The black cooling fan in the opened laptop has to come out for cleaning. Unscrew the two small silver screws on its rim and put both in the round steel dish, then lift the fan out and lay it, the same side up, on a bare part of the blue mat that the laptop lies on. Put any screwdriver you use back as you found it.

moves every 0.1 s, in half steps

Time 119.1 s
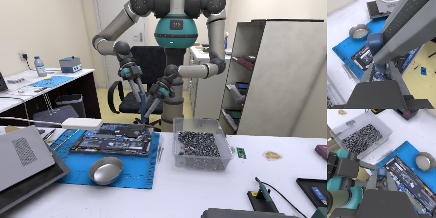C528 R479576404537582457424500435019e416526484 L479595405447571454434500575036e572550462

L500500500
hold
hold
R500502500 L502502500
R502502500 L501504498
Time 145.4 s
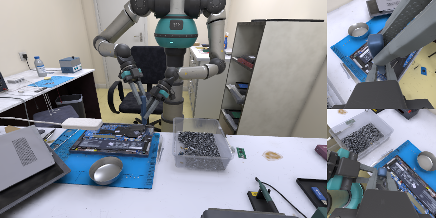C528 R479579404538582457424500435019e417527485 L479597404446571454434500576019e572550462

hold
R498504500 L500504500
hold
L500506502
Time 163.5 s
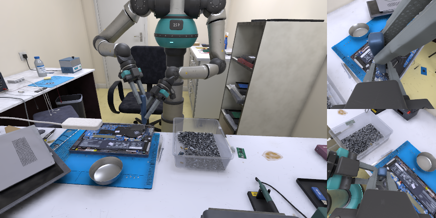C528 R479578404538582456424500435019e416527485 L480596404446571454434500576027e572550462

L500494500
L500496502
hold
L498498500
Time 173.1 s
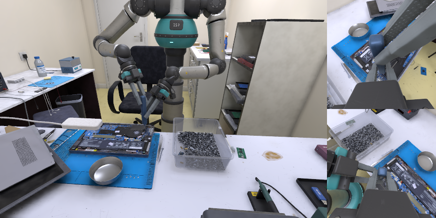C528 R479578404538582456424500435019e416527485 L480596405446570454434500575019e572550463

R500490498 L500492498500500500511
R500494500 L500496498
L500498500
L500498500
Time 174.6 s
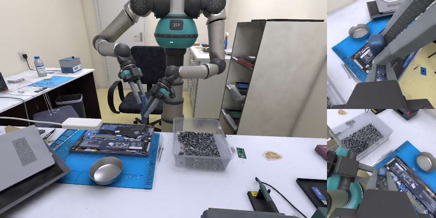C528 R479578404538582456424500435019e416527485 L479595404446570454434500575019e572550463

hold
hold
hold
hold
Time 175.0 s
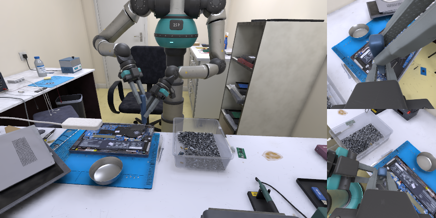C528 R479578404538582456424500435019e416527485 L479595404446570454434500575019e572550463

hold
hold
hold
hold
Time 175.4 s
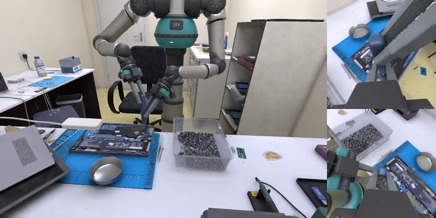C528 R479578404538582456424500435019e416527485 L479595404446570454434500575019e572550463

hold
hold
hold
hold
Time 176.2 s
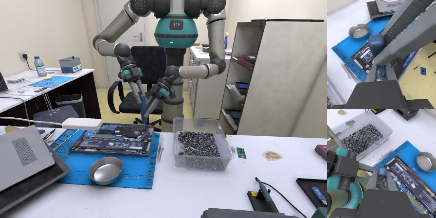C528 R479578404538582456424500435019e416527485 L479595404446570454434500575019e572550463

R500504498 L500504500
R500506498 L500504500
L498504500
R498504500 L498502500
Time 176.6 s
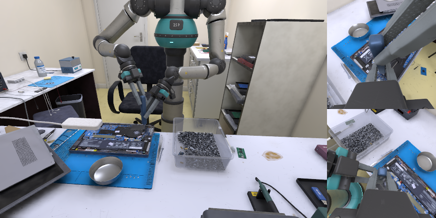C528 R479579404538582456424500435019e416527485 L479596404446570454434499575019e572550463

R500502500
hold
hold
hold
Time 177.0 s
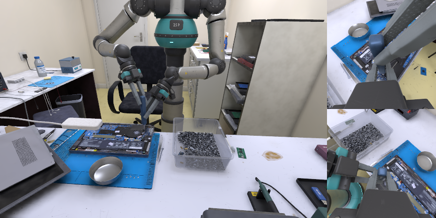C528 R479579404538582456424500435019e416527485 L479596404446570454434499575019e572550463

hold
hold
hold
hold
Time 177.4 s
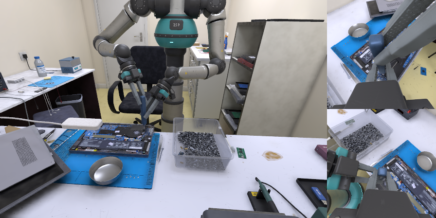C528 R479579404538582456424500435019e416527485 L479596404446570454434499575019e572550463

hold
hold
hold
hold
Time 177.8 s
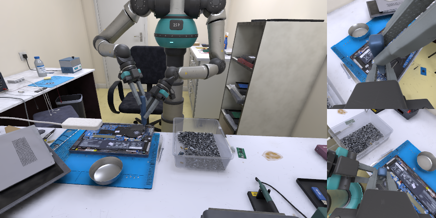C528 R479579404538582456424500435019e416527485 L479596404446570454434499575019e572550463

hold
hold
hold
hold
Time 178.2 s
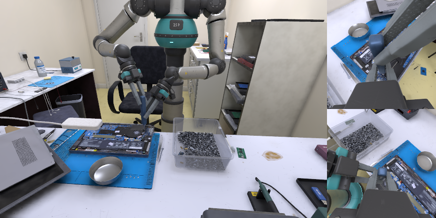C528 R479579404538582456424500435019e416527485 L479596404446570454434499575019e572550463

hold
hold
hold
hold
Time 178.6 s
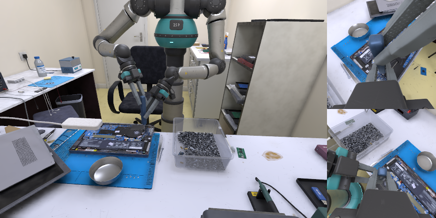C528 R479579404538582456424500435019e416527485 L479596404446570454434499575019e572550463

hold
hold
hold
hold
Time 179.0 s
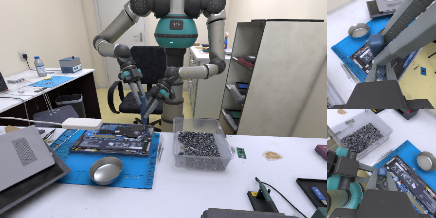C528 R479579404538582456424500435019e416527485 L479596404446570454434499575019e572550463

hold
hold
hold
hold
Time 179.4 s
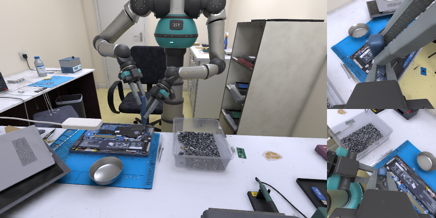C528 R479579404538582456424500435019e416527485 L479596404446570454434499575019e572550463

hold
hold
hold
hold
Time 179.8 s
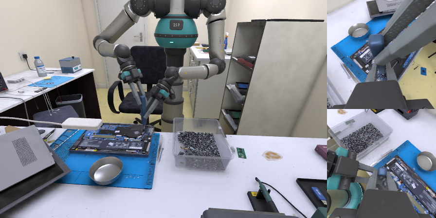C528 R479579404538582456424500435019e416527485 L479596404446570454434499575019e572550463

hold
hold
hold
hold
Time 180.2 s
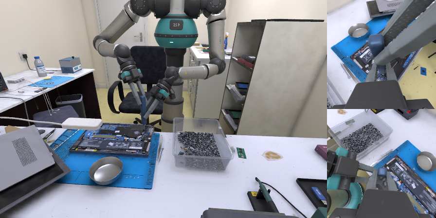C528 R479579404538582456424500435019e416527485 L479596404446570454434499575019e572550463

hold
hold
hold
L500500500
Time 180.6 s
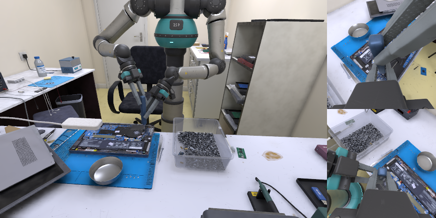C528 R479579404538582456424500435019e416527485 L479596404446570454434499575019e572550463

R500502500
hold
L500500502
hold
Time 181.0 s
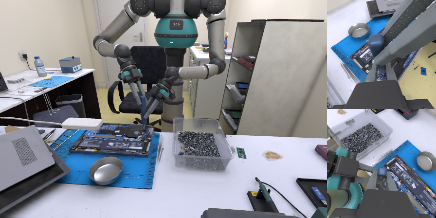C528 R479579404538582456424500435019e416527485 L479596404446570454434500575019e572550463

hold
hold
hold
hold
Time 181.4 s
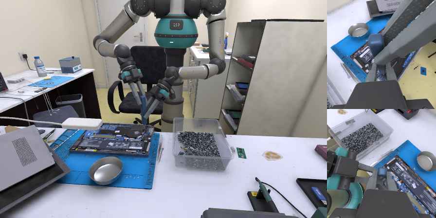C528 R479579404538582456424500435019e416527485 L479597405446571454434499575019e572550463

L500500498
hold
hold
hold
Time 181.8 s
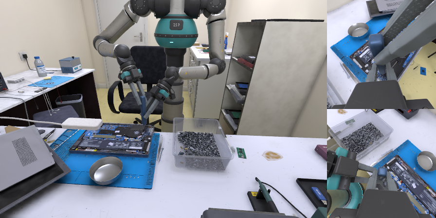C528 R479579404538582457424500435019e416527485 L479597405446571454434499575019e572550463

hold
L499500496
hold
hold
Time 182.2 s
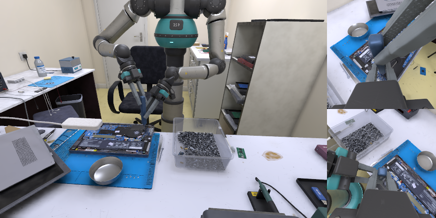C528 R479579404538582457424500435019e416527485 L479597405446571454435499576019e572550463

hold
L503500497
hold
hold
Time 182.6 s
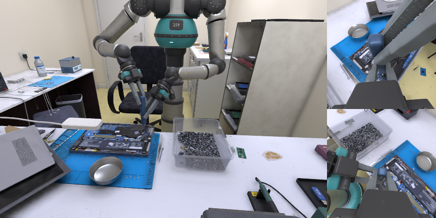C528 R479579404537582456424499435019e416527485 L479596404445570454435499576019e572550463

hold
hold
hold
hold
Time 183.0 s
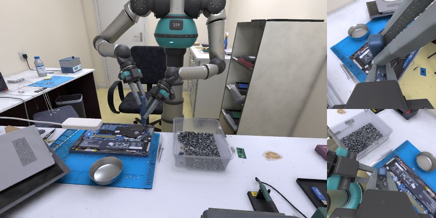C528 R479579404537582456424499435019e416527485 L479597404445570454435499576019e572550463

hold
hold
hold
hold
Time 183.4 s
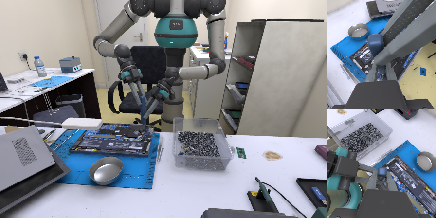C528 R479579404537582456424499435019e416527485 L479597404445570454435499576019e572550463

hold
hold
hold
hold
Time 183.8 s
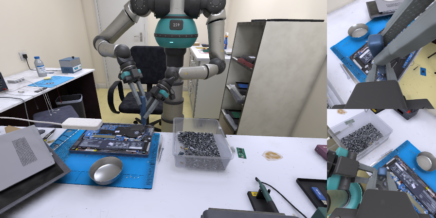C528 R479579404538582456424499435019e416527485 L479597404445570454435499576019e572550463

hold
hold
hold
hold
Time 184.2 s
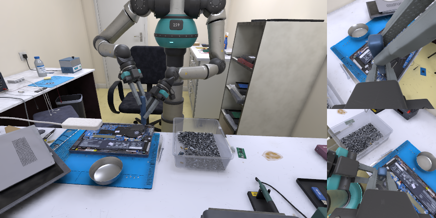C528 R479579404538581456424499435019e416527485 L479597404446570454435499576019e572550463

hold
hold
hold
hold
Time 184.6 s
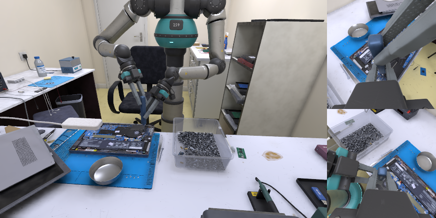C528 R479579404538581456424499435019e416527485 L479597404446570454435499576019e572550463

hold
R500498502 L502496500
R500494502 L502494500
L502494500
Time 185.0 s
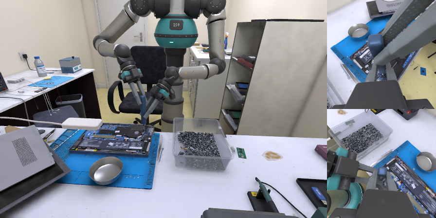C528 R479578404538581456424500435019e416527485 L479596404446570454435499576019e572550463

hold
hold
hold
hold
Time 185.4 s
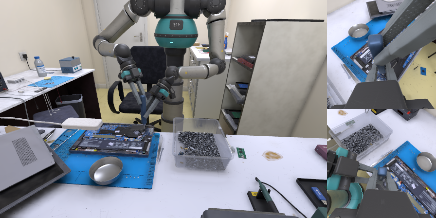C528 R479578404538581456424500435019e416527485 L479596404446570454435500576019e572550463

hold
hold
hold
hold
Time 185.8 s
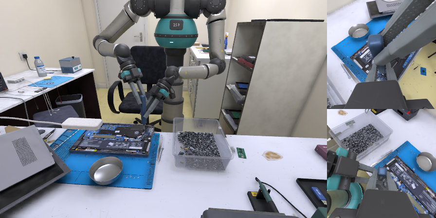C528 R479578404538581456424500435019e416527485 L479596404446570454435499576019e572550463

hold
hold
hold
hold
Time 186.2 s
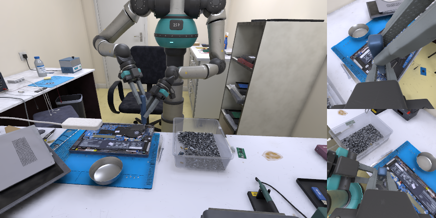C528 R479578404538581456424500435019e416527485 L479596404446570454435499576019e572550463

hold
hold
hold
hold
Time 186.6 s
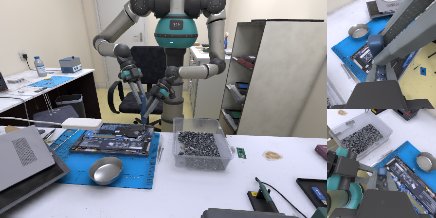C528 R479578404538581456424500435019e416527485 L479596404446570454435499576019e572550463

hold
hold
hold
hold
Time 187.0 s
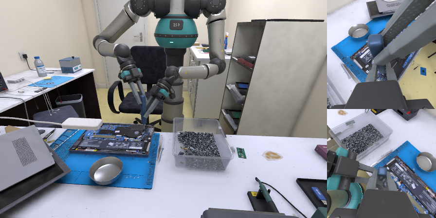C528 R479578404538581456424500435019e416527485 L479596404446570454435499576019e572550463

hold
hold
hold
hold
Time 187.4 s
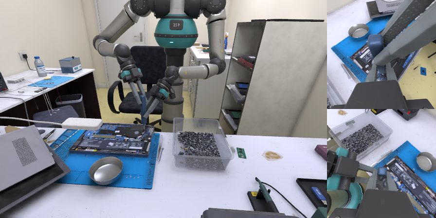C528 R479578404538581456424500435019e416527485 L479596404446570454435499576019e572550463

hold
hold
hold
hold
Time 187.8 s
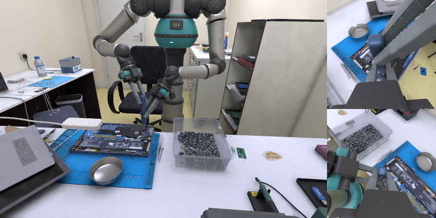C528 R479578404538581456424500435019e416527485 L479596404446570454435499576019e572550463

hold
hold
hold
hold
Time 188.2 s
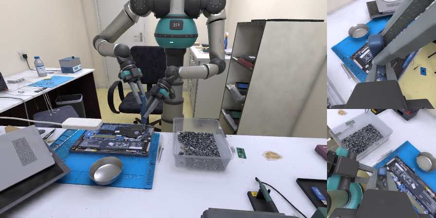C528 R479578404538581456424500435019e416527485 L479596404446570454435499576019e572550463

hold
hold
hold
hold
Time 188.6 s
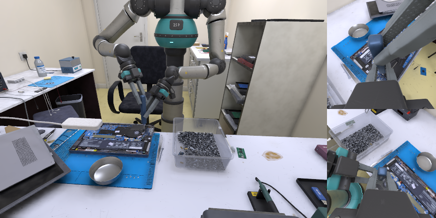C528 R479578404538581456424500435019e416527485 L479596404446570454435499576019e572550463

hold
hold
R500502500 L501500498
L503502497
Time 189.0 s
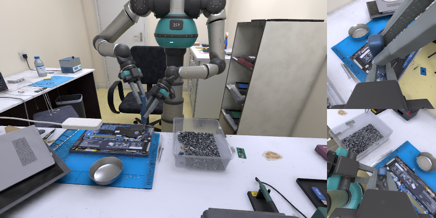C528 R479578404538581456424500435019e416527485 L479596404446570454435499576019e572550463

R500502500
hold
hold
hold
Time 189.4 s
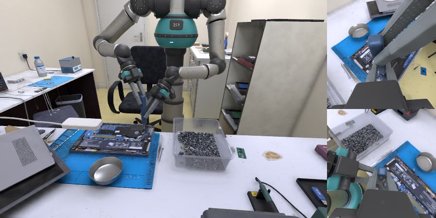C528 R479578404538581456424500435019e416527485 L479596404446570454435500576019e572550463

hold
hold
hold
hold
